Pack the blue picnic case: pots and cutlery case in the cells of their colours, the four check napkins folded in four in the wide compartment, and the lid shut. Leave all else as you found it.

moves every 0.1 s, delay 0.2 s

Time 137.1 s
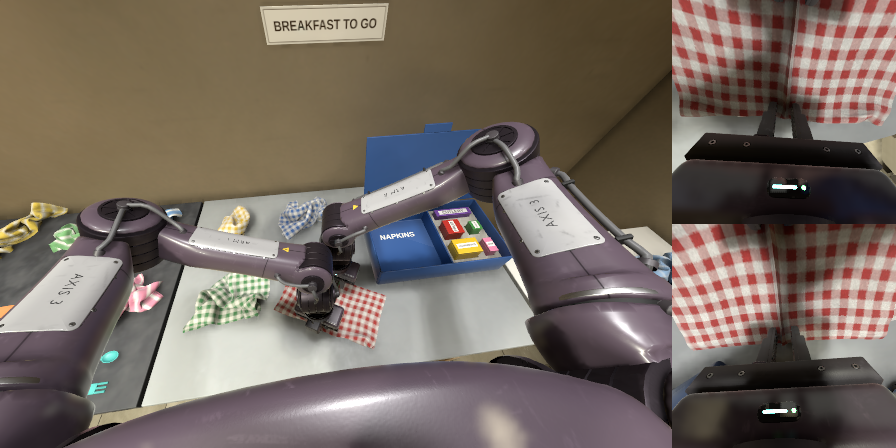C552 R501668319500600500407500536017e560553317 L490668290500600500593500464021e423569295 E492552

L500503499500500500497
R501503499500500500497
L499502499500500500497
R500503499500500500497
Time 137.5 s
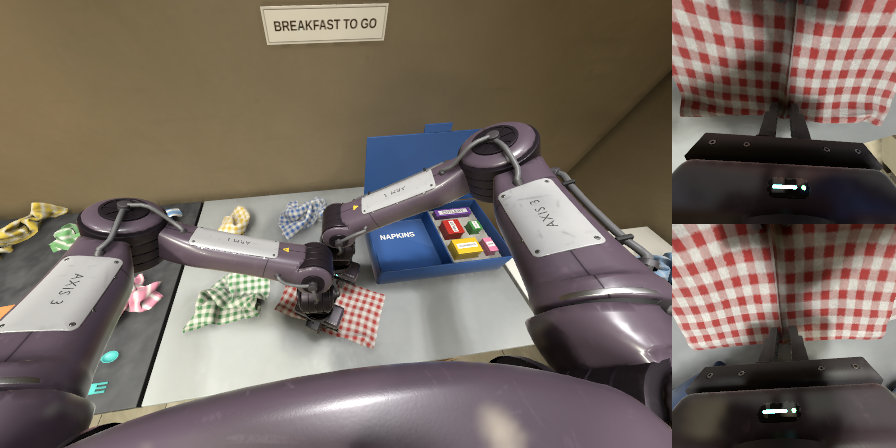C552 R501668319500600500407500536013e560553317 L490668290500600500593500464017e423569295 E492552

L499503499500500500497
R500503499500500500497
L499503499500500500497
R501503499500500500497
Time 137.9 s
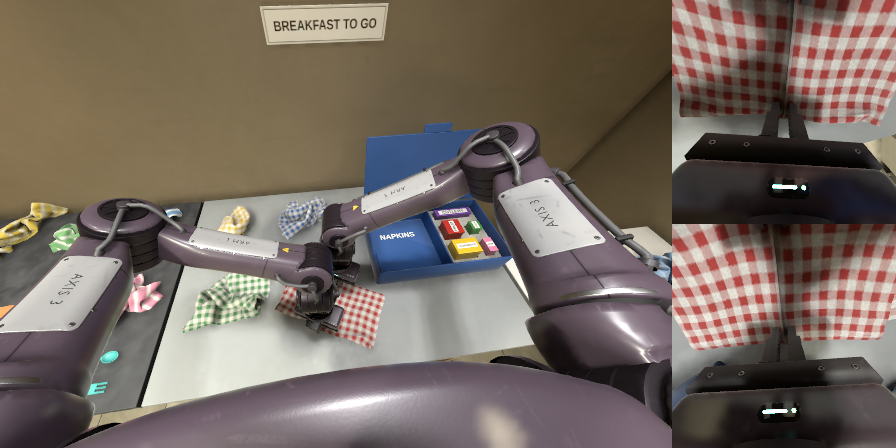C552 R501668319500600501407500536006e560553317 L490668290500600500593500464013e423569295 E492552

L499503499500500501497
hold
L499503499500500500497
hold
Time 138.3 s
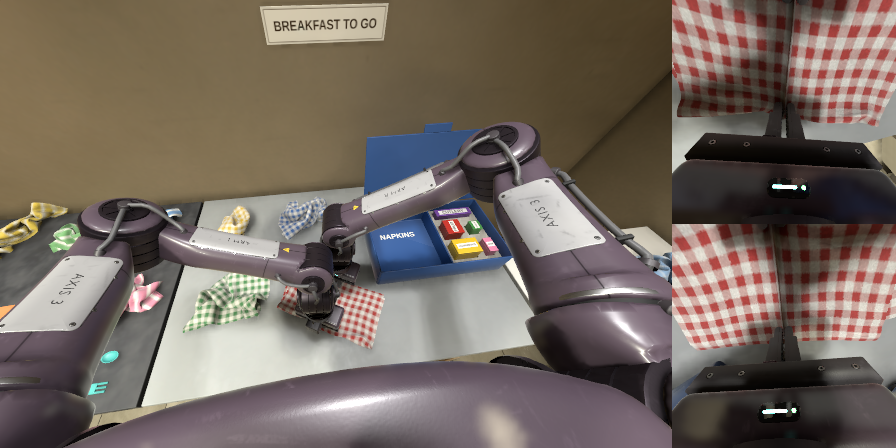C552 R501668319500600501407500536002e560553317 L490668290500600500593500464006e423569295 E492552

R500503499500500500507
hold
R500504499
L499503499500500500507
R500503499
L499504499
hold
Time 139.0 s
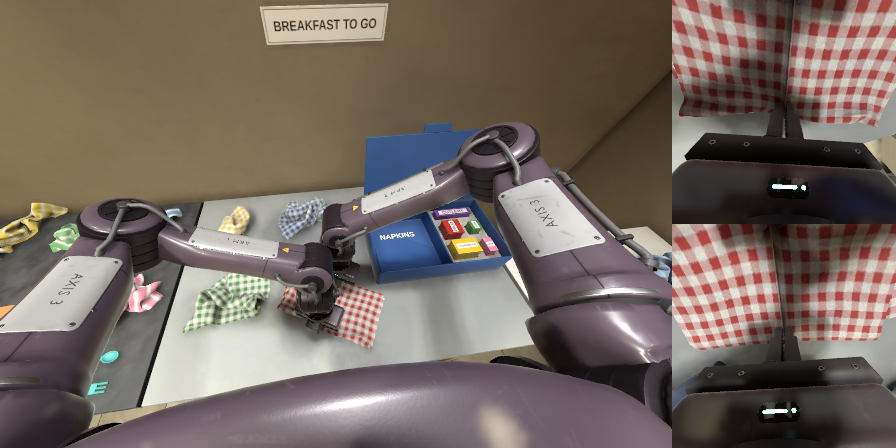C552 R501668319500600501407499536002e560553317 L490668290500600500593500464004e423570295 E492552

hold
L499503499
hold
hold
R500500499500500500514
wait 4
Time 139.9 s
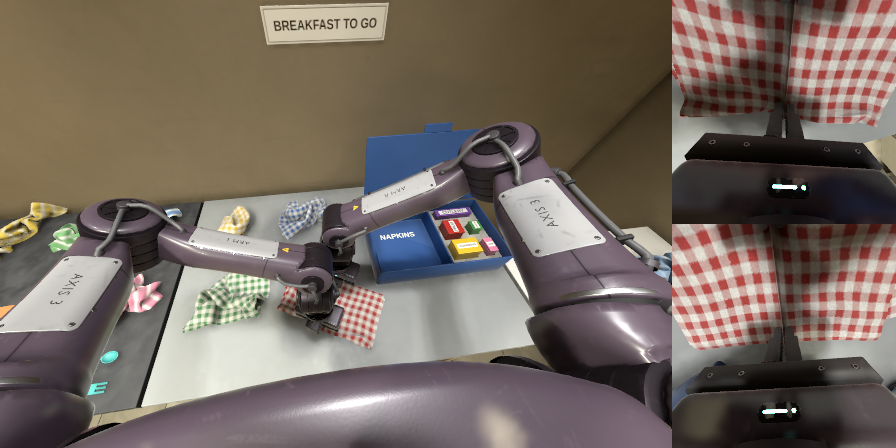C552 R501668319500600501407500536012e560553317 L490668290501600500593500464005e423569295 E492552

R501500499499500500500
R500500497497500501500
R498500495495500502500
R497500493495500502500
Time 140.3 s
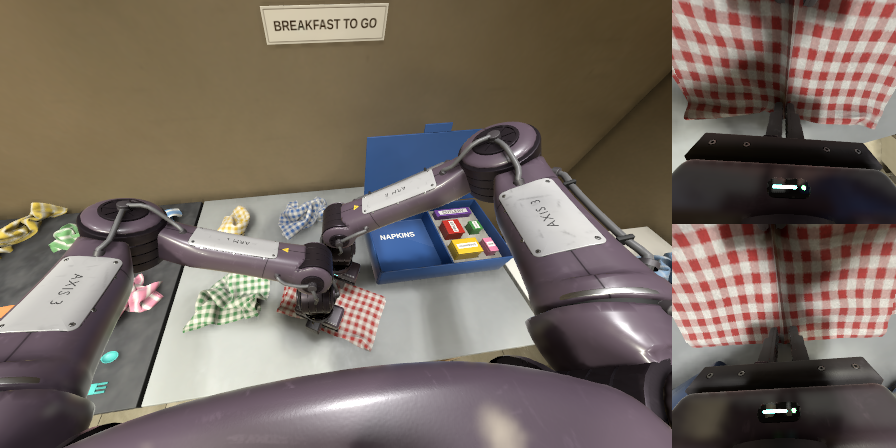C552 R501668319500600499407500536016e560553317 L490668290501600500593500464005e423569295 E492552

R497501493495500502500
R498501493494500502500
R498501493494500502500
R498501492494500502500
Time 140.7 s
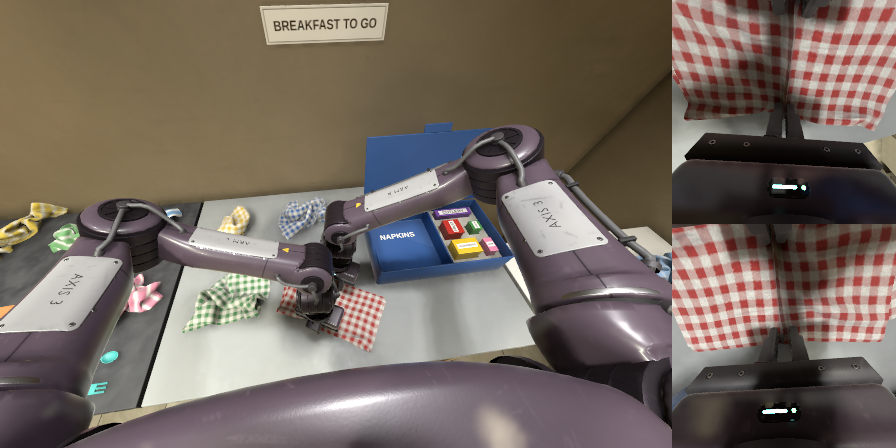C552 R500668316497600492407500536016e561554316 L490668290501600500593500464005e423569295 E492552

R498501493494500502500
R498502495
R499502497
hold
